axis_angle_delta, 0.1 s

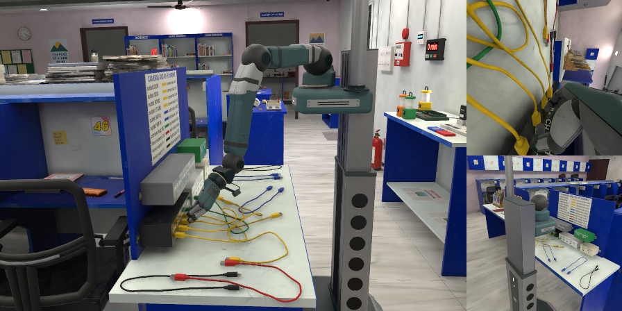R 506 458 58, 75 3 -66, -5 100 -2, 17, tips 17 23 106, 17 67 107, 7 44 74. Base. Camera 232 1577 546, 11 -96 -24, -99 -10 -3

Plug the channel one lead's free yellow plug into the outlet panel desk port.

position: -2.4 0.0 2.0; rotation: -0.04 -0.19 0.98 1.6; gripper: 1.1; thumb: 0.1 0.5 0.0; index: 0.0 -0.2 0.0; middle: 0.0 0.0 0.0
base: 0.0 0.0 0.0
